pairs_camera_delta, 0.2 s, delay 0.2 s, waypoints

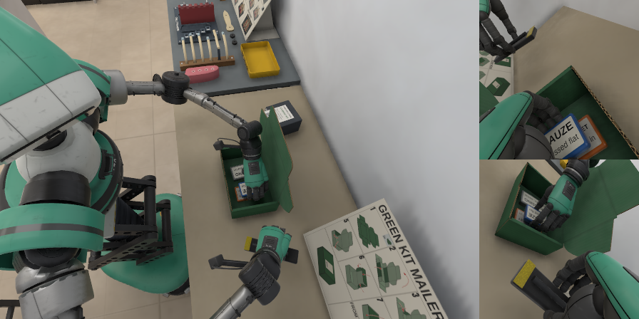R 83 245 677, 19 54 82, 23 -84 49, 33, tips 15 21 125, 21 68 125, 5 69 125, -12 69 121, -27 65 109. L 33 101 862, -2 51 86, -19 -85 50, 50, tips 15 -12 124, 21 -77 125, 4 -77 125, -13 -76 122, -27 -73 109. Base. Camera 1645, 2 -51 -86

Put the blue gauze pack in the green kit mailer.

R: position x=+1 y=+0 z=+0 grip=-15 thumb thumb_x=+1 thumb_y=+23 thumb_z=-5 index index_x=+0 index_y=-12 index_z=-3 middle middle_x=+0 middle_y=-6 middle_z=-2 ring ring_x=-1 ring_y=-3 ring_z=-1 little little_x=+0 little_y=+1 little_z=+0 | L: position x=+0 y=+10 z=+17 rotation rx=+0.0 ry=-0.3 rz=-0.9 grip=-14 thumb thumb_x=+0 thumb_y=-23 thumb_z=-4 index index_x=+0 index_y=+12 index_z=-2 middle middle_x=+0 middle_y=+8 middle_z=-2 ring ring_x=+0 ring_y=+3 ring_z=-1 little little_x=+0 little_y=+0 little_z=+0 | base forward=+0 left=+0 turn_left=+0.0
